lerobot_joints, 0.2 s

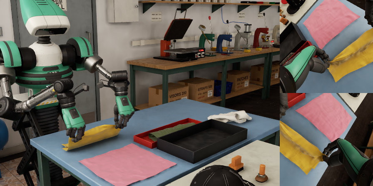R joints 52 14 -27 84 30 -106 21, 550 -128 72, -42 0 -91, 90 11 -42, 0, tips 16 40 122, 23 55 124, 6 55 124, -10 43 56, -22 41 51. L joints 60 20 -43 83 44 -99 34, 550 93 73, -41 -2 -91, -91 10 41, 0, tips 16 -42 122, 23 -56 124, 6 -55 124, -10 -43 56, -22 -42 51. Torso joints 248. Base. Camera 1678 -725 555, -74 63 -23, 65 76 -1
{"right_j1.pos": 51.6, "right_j2.pos": 14.1, "right_j3.pos": -27.0, "right_j4.pos": 83.5, "right_j5.pos": 30.2, "right_j6.pos": -105.5, "right_j7.pos": 20.9, "right_grip.pos": 0, "right_thumb_x.pos": 15.7, "right_thumb_y.pos": 40.3, "right_thumb_z.pos": 122.4, "right_index_x.pos": 22.9, "right_index_y.pos": 55.4, "right_index_z.pos": 124.3, "right_middle_x.pos": 5.7, "right_middle_y.pos": 55.0, "right_middle_z.pos": 123.8, "right_ring_x.pos": -10.0, "right_ring_y.pos": 42.5, "right_ring_z.pos": 56.2, "right_little_x.pos": -22.1, "right_little_y.pos": 41.4, "right_little_z.pos": 51.2, "left_j1.pos": 59.6, "left_j2.pos": 20.5, "left_j3.pos": -43.2, "left_j4.pos": 82.8, "left_j5.pos": 44.1, "left_j6.pos": -98.5, "left_j7.pos": 33.9, "left_grip.pos": 0, "left_thumb_x.pos": 16.0, "left_thumb_y.pos": -42.3, "left_thumb_z.pos": 122.2, "left_index_x.pos": 23.3, "left_index_y.pos": -56.1, "left_index_z.pos": 124.4, "left_middle_x.pos": 6.5, "left_middle_y.pos": -54.7, "left_middle_z.pos": 124.0, "left_ring_x.pos": -10.4, "left_ring_y.pos": -43.2, "left_ring_z.pos": 55.6, "left_little_x.pos": -21.9, "left_little_y.pos": -41.8, "left_little_z.pos": 50.8, "t1.pos": 247.7, "forward.pos": 0.0, "left.pos": 0.0, "turn_left.pos": 0.0}

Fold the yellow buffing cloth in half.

{"right_j1.pos": 54.1, "right_j2.pos": 12.6, "right_j3.pos": -27.2, "right_j4.pos": 77.1, "right_j5.pos": 30.8, "right_j6.pos": -105.1, "right_j7.pos": 19.5, "right_grip.pos": 0, "right_thumb_x.pos": 16.8, "right_thumb_y.pos": 50.6, "right_thumb_z.pos": 118.5, "right_index_x.pos": 22.1, "right_index_y.pos": 50.7, "right_index_z.pos": 122.9, "right_middle_x.pos": 5.5, "right_middle_y.pos": 50.6, "right_middle_z.pos": 121.9, "right_ring_x.pos": -10.0, "right_ring_y.pos": 42.7, "right_ring_z.pos": 56.0, "right_little_x.pos": -21.9, "right_little_y.pos": 41.4, "right_little_z.pos": 51.1, "left_j1.pos": 61.7, "left_j2.pos": 18.1, "left_j3.pos": -43.6, "left_j4.pos": 76.2, "left_j5.pos": 44.9, "left_j6.pos": -98.5, "left_j7.pos": 31.6, "left_grip.pos": 0, "left_thumb_x.pos": 16.1, "left_thumb_y.pos": -51.2, "left_thumb_z.pos": 118.9, "left_index_x.pos": 22.3, "left_index_y.pos": -51.1, "left_index_z.pos": 122.4, "left_middle_x.pos": 6.2, "left_middle_y.pos": -50.0, "left_middle_z.pos": 121.7, "left_ring_x.pos": -10.7, "left_ring_y.pos": -42.8, "left_ring_z.pos": 55.6, "left_little_x.pos": -21.3, "left_little_y.pos": -41.1, "left_little_z.pos": 51.4, "t1.pos": 247.7, "forward.pos": 0.0, "left.pos": -0.1, "turn_left.pos": 0.0}
